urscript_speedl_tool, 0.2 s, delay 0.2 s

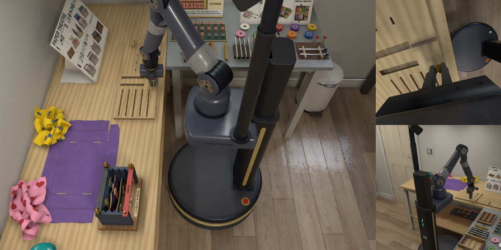R -174 1246 1087, 0 100 0, 100 0 -1, 15. Base. Camera 1293, 0 83 56, 100 0 0

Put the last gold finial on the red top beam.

speedl(in_tool([-0.242, -0.017, -0.122, 0.00, 0.00, 0.00]), a=5)
rq_move(255)
set_base([0.000, 0.000, 0.00])
